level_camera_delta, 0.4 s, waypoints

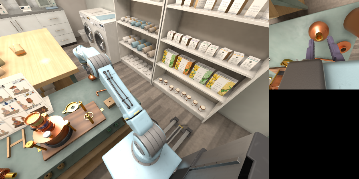R -395 549 689, -11 98 14, 76 0 65, 33. Base. Camera 643, 0 75 66, 100 0 0

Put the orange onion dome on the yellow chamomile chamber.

R503528502499501501500
